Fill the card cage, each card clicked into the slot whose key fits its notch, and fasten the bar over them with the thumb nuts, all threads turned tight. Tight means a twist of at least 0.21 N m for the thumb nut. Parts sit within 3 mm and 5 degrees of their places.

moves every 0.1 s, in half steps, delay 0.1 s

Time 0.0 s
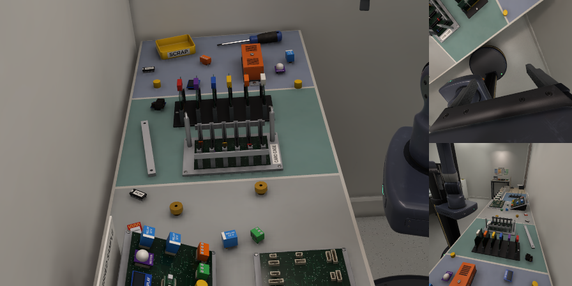C536 R579647576500600500527500596110e606568499

hold
B502499506
B507496521
B513492539
B517490550
B518489553
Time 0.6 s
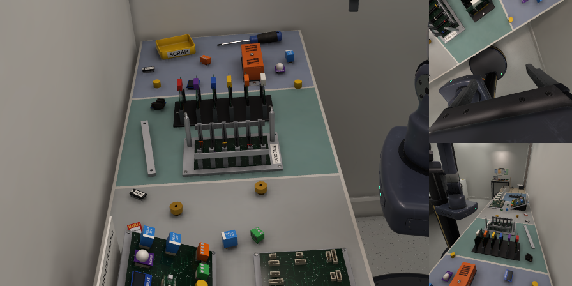C536 R566647575500600500517500599110e602568502

B516491547
B511494532
hold
hold
hold
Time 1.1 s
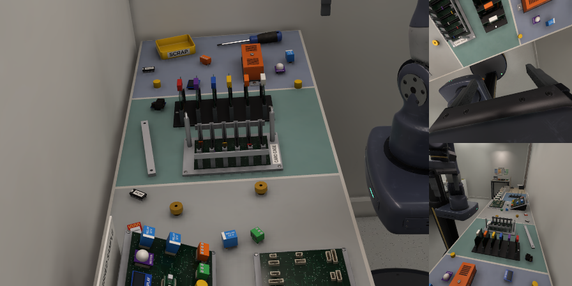C536 R554647573500600500507500600110e597568504

hold
hold
R486510503500504500460
R471522507500514500460
R451534513500540500460
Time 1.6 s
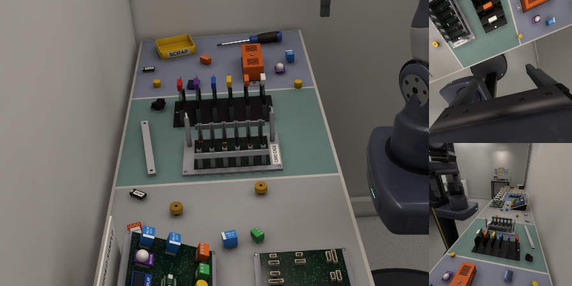C536 R552649574500600500512500599101e595568506

R438544518500568500460
R430550519500586500460
R430552519501592502460
R432554518501594502460
R434554517501596502460
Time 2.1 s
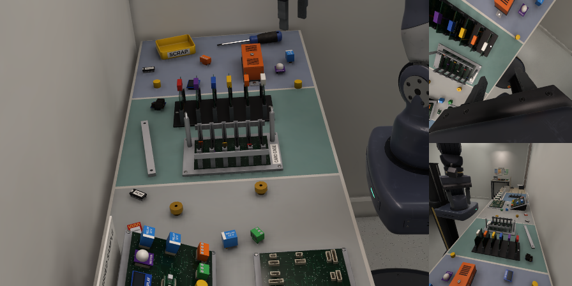C536 R533663579500600500578500562056e583571520

R436556516501594502466
R439560515501586502500
R447560514500560500500
R457558510500532500500
R472546506501514502500
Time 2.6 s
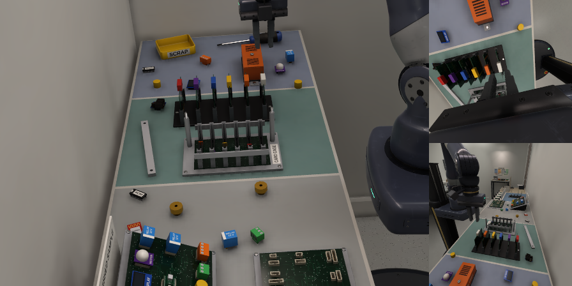C536 R518679583501600499600499502022e569578532

R486534503
R496522501
R500514500
R502506499
R502504499
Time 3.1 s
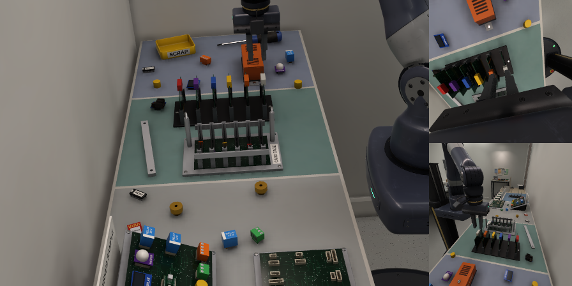C536 R516685584500600500600500500022e566580534

hold
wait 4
R501498497
hold
hold
hold
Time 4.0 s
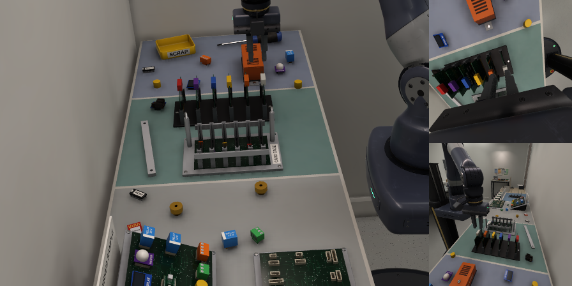C536 R516686583500600500600500500022e566580534

R505514492
R511530483500498500500
R514544480
R514552482
R508546488
R502534495500500500479
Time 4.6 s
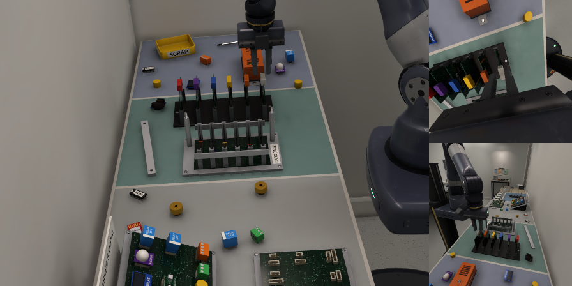C536 R518696579500600500600500501022e563582536

R500516500
hold
R502498499
R502496499
R502482499
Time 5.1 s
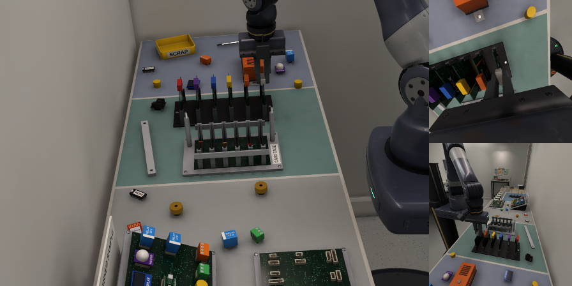C536 R518699579500600500600500501011e563583536

R502462499
R500428500
R499400496
R492390475
R482400449
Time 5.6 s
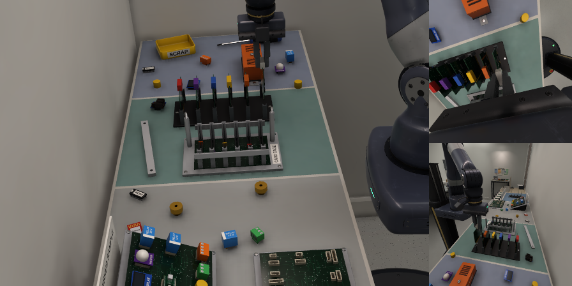C536 R518681578500600500600500501011e570576528

R469434420
R457466394
R453490385
R454500381
R454510383500502500500
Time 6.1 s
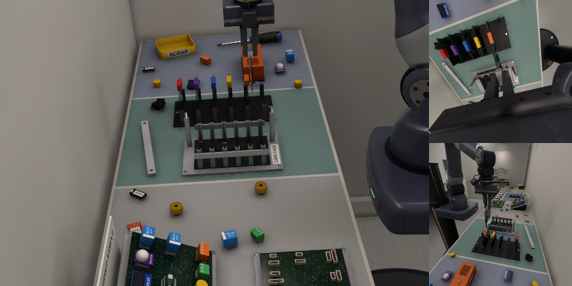C536 R508669553500600500600500501011e573572515

R457520390
R468542424
R484558459
R493554483
R499538496
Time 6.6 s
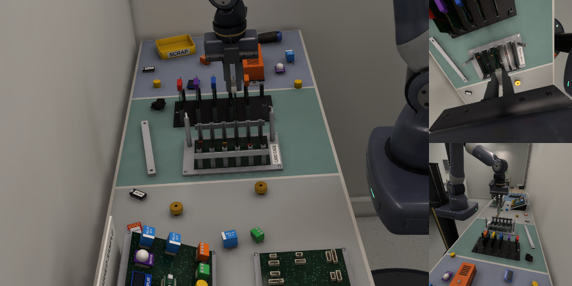C536 R500679532501600501600499500011e566574511

R500526500
R501516502
R503508501
R503504501
hold
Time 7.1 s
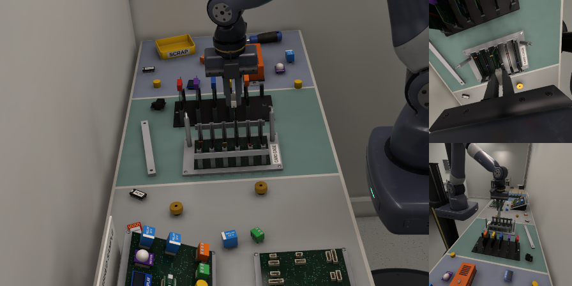C536 R499684531500600500600500500011e564575512

hold
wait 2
R502508499498500501500
R504516499498498501500
R504516500498498501500
R503514501
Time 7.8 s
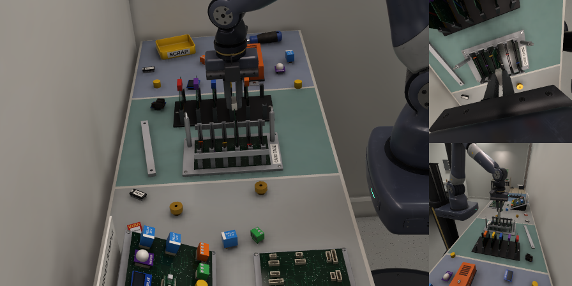C536 R500687531500600499600500501011e563576512

R500514500
R502516499
R502522499
R502528499
R502532499
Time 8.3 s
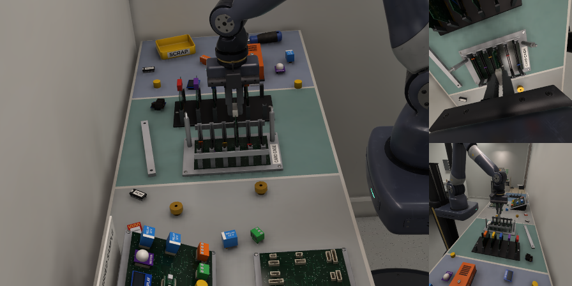C536 R500692531500600499600500501011e560577513

R502536499
R502536499
R502532499
R502532499
R502532499
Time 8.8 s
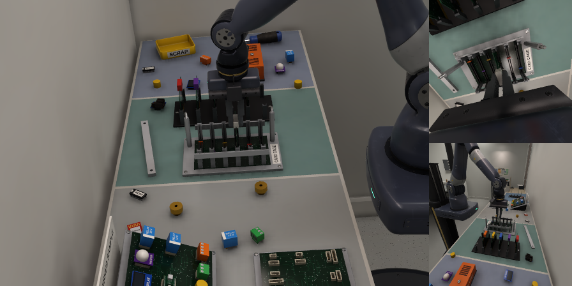C536 R500699531500600500600500501011e556579515

R502536499
R502534499
R502522499
R502510499
R502502499
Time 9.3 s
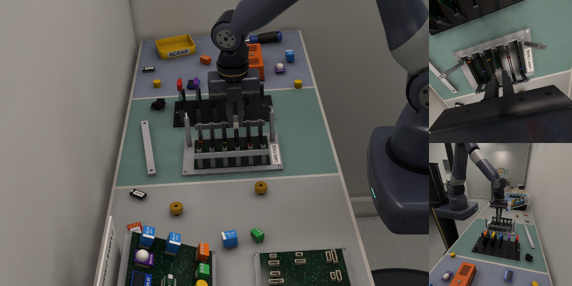C536 R500699531500600500600500501011e556579515

R502498499
hold
hold
R502498499500500500510
hold
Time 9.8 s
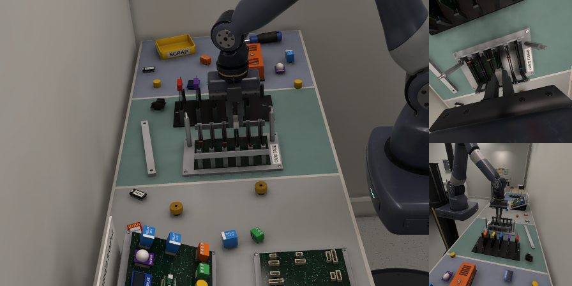C536 R500699531500600500600500501013e556579514

hold
hold
R500490500
R500474500
R500454517
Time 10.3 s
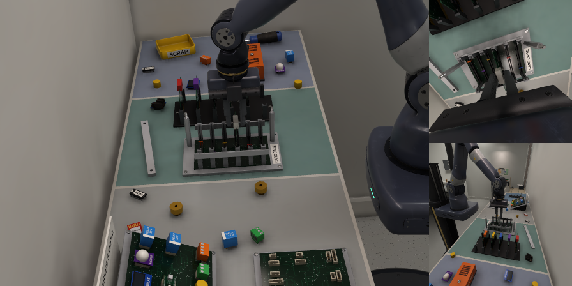C536 R500696531500600500600500501021e558578514

R498438546
R498446578
R496472607
R494492623
R493502625
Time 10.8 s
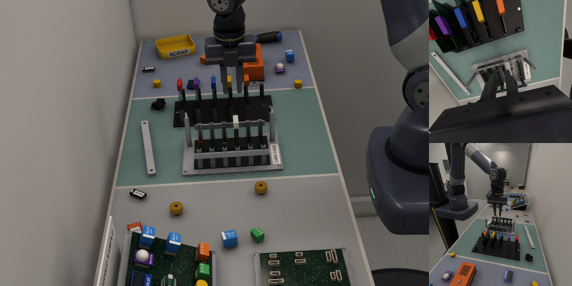C536 R499685554500600499600500501021e560579522

R494506612
R496508594
R499510569
R498512546
R499512526
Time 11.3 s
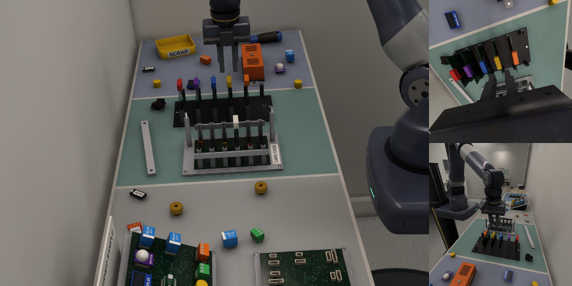C536 R497688577500600499600500501021e555585534

R501512513
R500510506
R501506502
R502502499
hold
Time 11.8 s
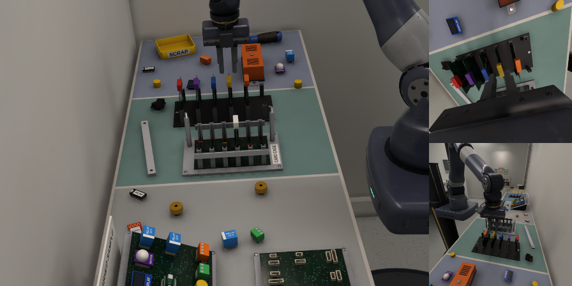C536 R497690579500600499600500501021e554587536

hold
R502510499
R502522499
R503532501
R503538501
R502532499
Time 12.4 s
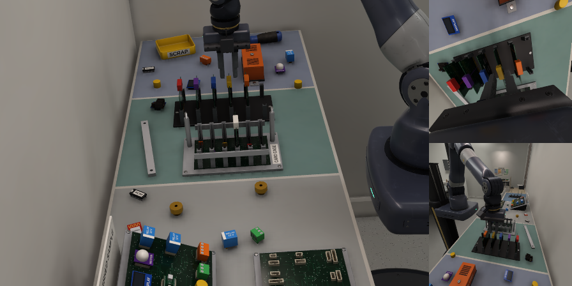C536 R497696579500600499600500501021e552589538

R502520499502500499479
hold
hold
hold
R502496499
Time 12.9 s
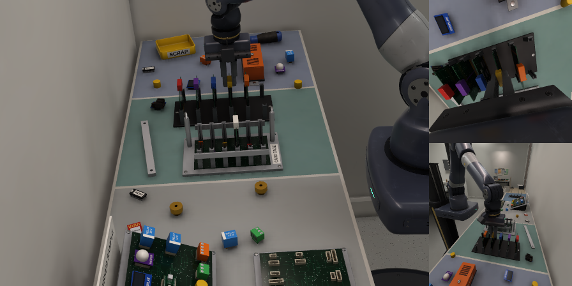C536 R497700579500600500600500501011e551590538

R502482499
R500460500
R500422500
R500394496500498500500
R499390477500486500500
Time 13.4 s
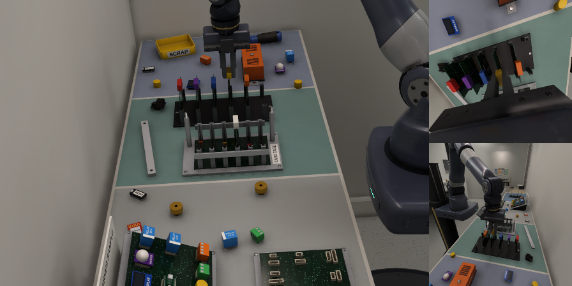C536 R497688579500600500600500501011e556585534

R498404456500468500500
R498440449500440500500
R496470452499416498500
R496488457499404498500
R497494458499404498500
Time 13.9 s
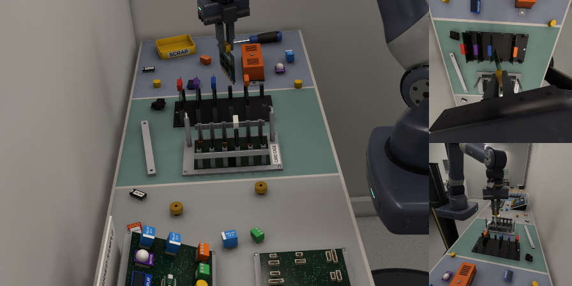C536 R496670568500600500586500551011e562578525

R497498458500404500500
R497498458498404501500
R499498460499404498500
R497498460500404500500
R497500458500404500500
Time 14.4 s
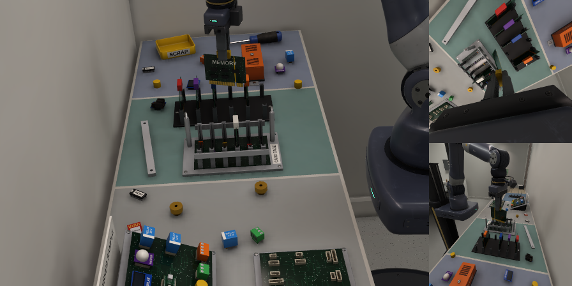C536 R495669556500600500511500599011e564576520

R497498458500404500500
R497498458500404500500
R497500458500404500500
R497500458500402500500
R499502458499404498500
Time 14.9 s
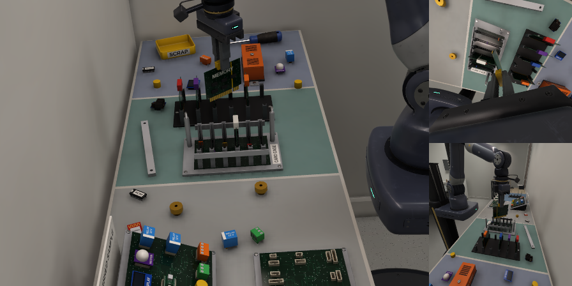C536 R494669545500600500428500569011e565575515

R498508456500406500500
R497518454498410501500
R496538457498436501500
R497556465500468500500
R499556481500488500500
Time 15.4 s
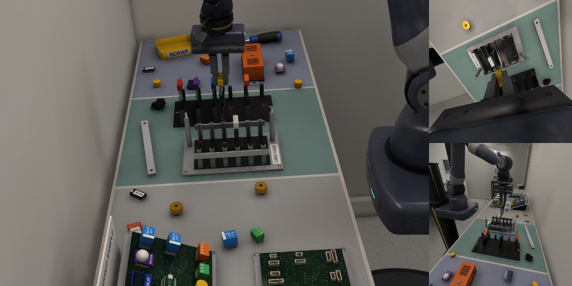C536 R493676533500600500400500502011e562576512

R502542495
R503526501
R503514501
R501508502
R500504500
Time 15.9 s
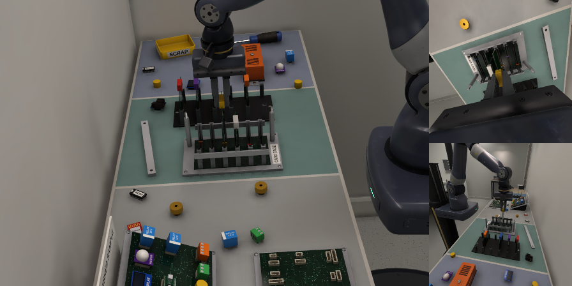C536 R493685531500600500400500499011e559577513

R502502499
hold
hold
hold
R501504502
R503512501
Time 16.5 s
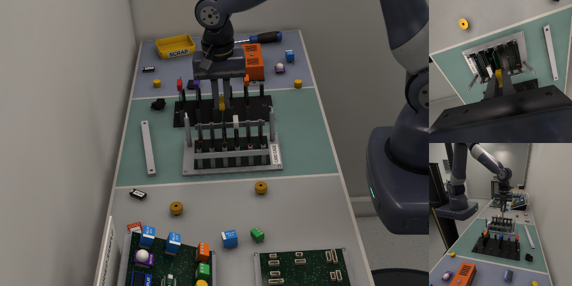C536 R493686531500600500400500499011e558578513

R503516501
R501514502
R503512501
R502514499
R502522499
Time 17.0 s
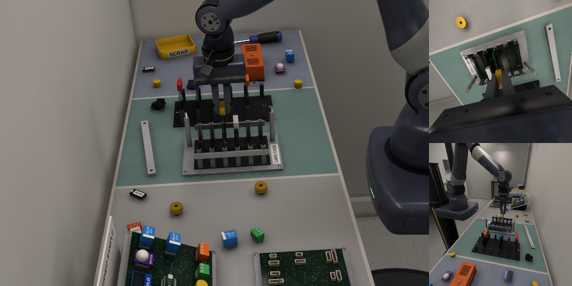C536 R493690532500600500400500499011e556579514

R502530499
R503534501499500498500
R503536501
R502536499
R502532499
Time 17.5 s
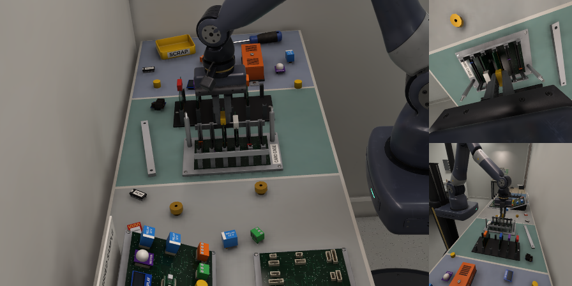C536 R493697532500600500400500499011e552581515

R502532499
R502534499
R502536499
hold
R504524499
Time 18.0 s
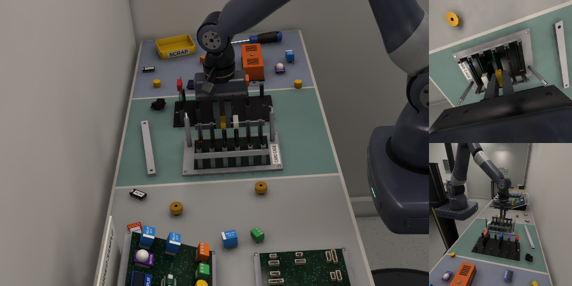C536 R493699532500600499400500499011e551582515

R504510499
R504504499
R504498499
hold
hold
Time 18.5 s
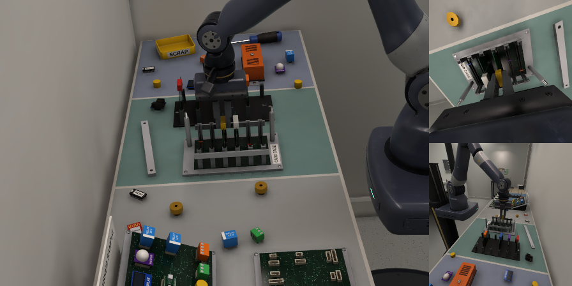C536 R493699532500600499400500499011e551582515

R502498499500500500500
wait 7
R502498499500500500510
hold
hold
hold
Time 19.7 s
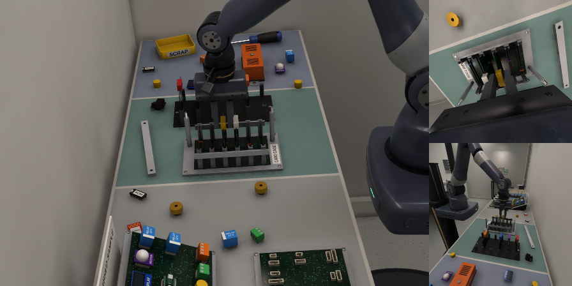C536 R493699532500600499400500499021e551582515

R501496502
R503482501
R502462506502500499500
R498442529
R495438558
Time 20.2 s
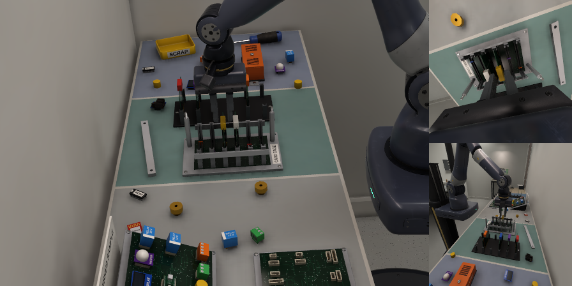C536 R492691534500600500400500499021e555580515

R492458589
R488482612
R486496624
R486502617
R489506605
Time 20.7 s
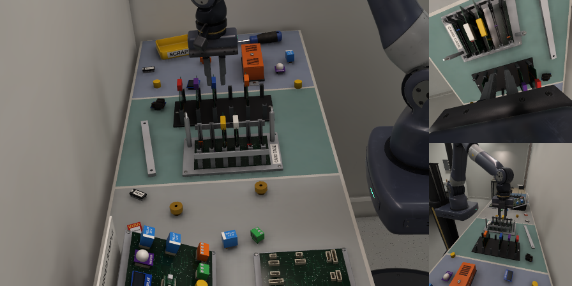C536 R489686563500600500400500499021e552585528

R492510585500500500500
R495514558
R496514538
R497512520
R501512508
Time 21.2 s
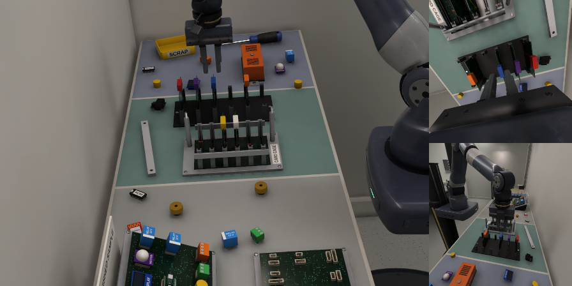C536 R487689578501600499400501499021e548591536

R501508502
R500504500
R500502500
R502500499
hold
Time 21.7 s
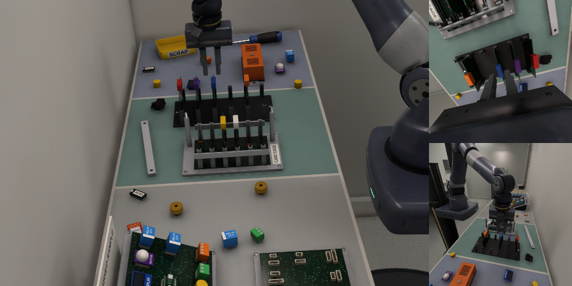C536 R487691579500600500400500499021e548592537

hold
R502508499
R502520499
R502532499
R502536499
R502528499
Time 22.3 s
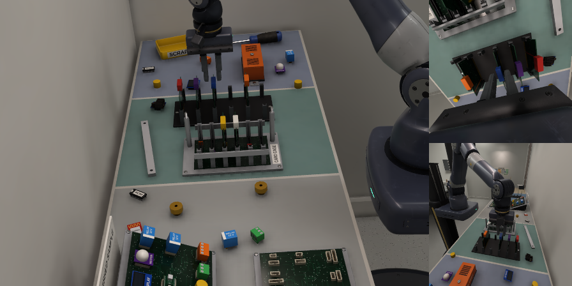C536 R487697579500600500400500499021e546594538

R502518499500500500479
R502508499
hold
hold
R502496499
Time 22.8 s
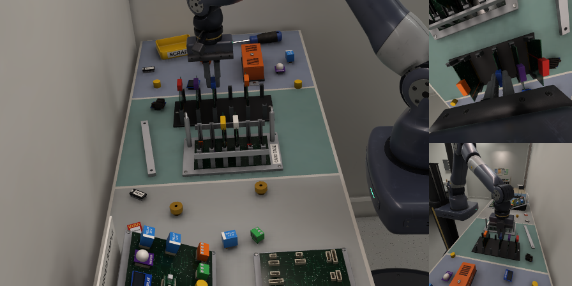C536 R487700579501600500400501499011e545595539

R502480499
R502458499
R502422499
R505394496
R516386475
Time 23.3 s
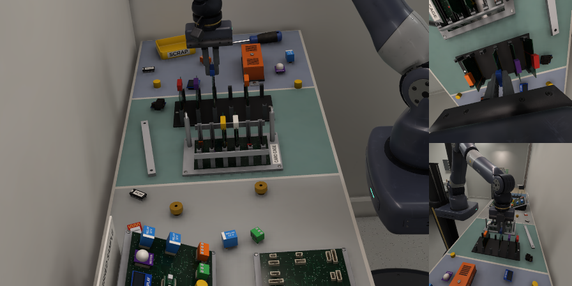C536 R487684579500600500400500499011e550589535

R531400447
R549436417
R563470396
R567490386
R569500385
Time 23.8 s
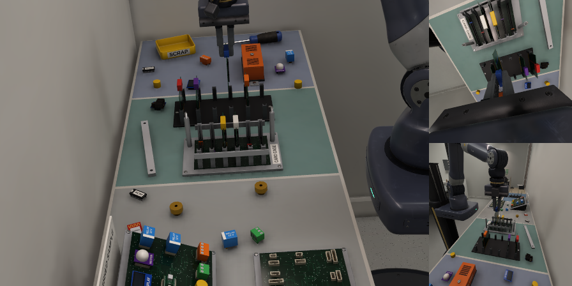C536 R501669556500600500400500499011e567575519

R566508388
R562518394
R547542422
R528560455
R512556480
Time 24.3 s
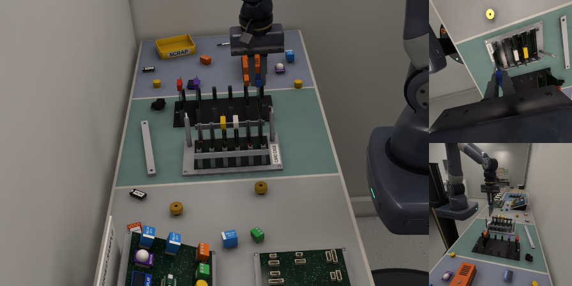C536 R514678532501600500400501499011e578570509

R502542495
R500528500
R501516502
R503510501
hold
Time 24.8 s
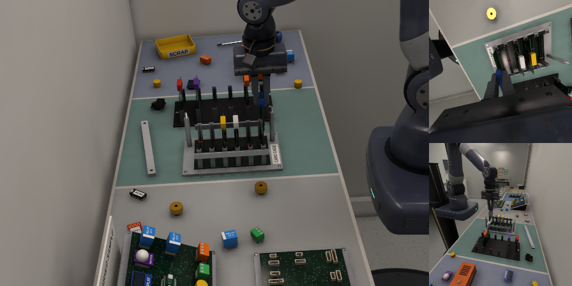C536 R515685532501600500400501499011e574571510

R500502500
hold
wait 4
R501498502
hold
R501500502
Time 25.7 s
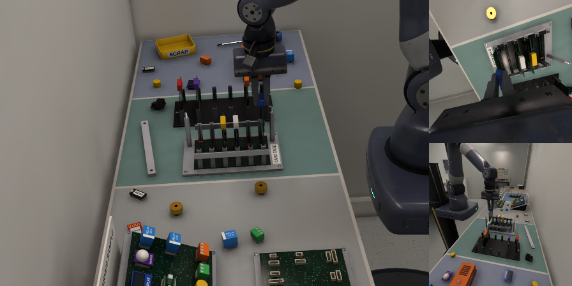C536 R515685532501600500400501499011e574571510

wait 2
R500506500
R500512500
R500516500
R502514499
R502514499
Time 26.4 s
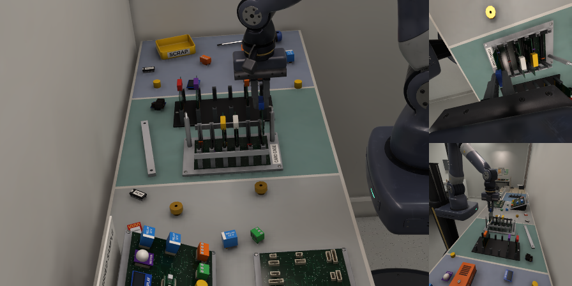C536 R515688532501600500400501499011e572572511

R500516500
R500522500
R501528502
R503534501
R503538501
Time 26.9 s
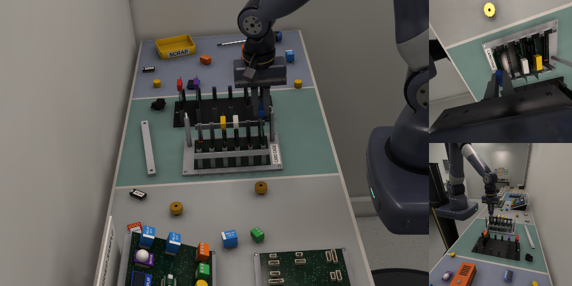C536 R514694532500600500400500499011e567574513

R502536499
R502532499
R503532501
R503534501
R503536501
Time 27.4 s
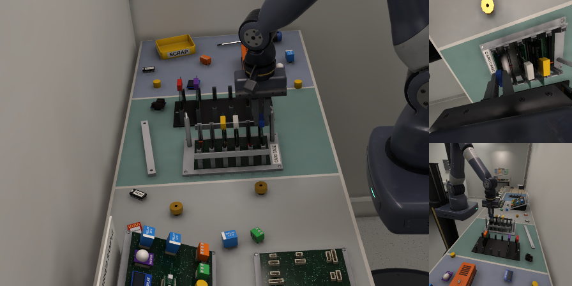C536 R514699532500600500400500499011e564575514

hold
R503524501
R503510501
R503504501
R503498501
